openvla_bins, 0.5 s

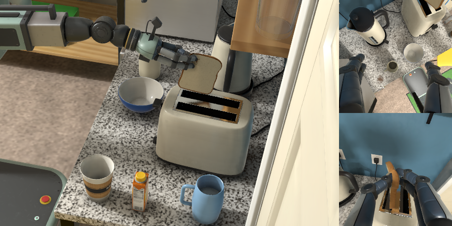R 55 -144 1403, 94 32 6, -11 49 -86, 0, tips 0 -7 147, 12 8 148, -12 8 148. L -26 -380 1598, 24 87 42, -67 46 -57, 126, tips 0 75 145, 12 -74 147, -12 -74 147. Camera 2035, 6 -75 -66

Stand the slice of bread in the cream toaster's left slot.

140 132 133 142 141 135 0 128 128 128 128 128 128 128 128 128 128 128 128 128 128 128 255 128 128 128 128 128 128 128 128 128
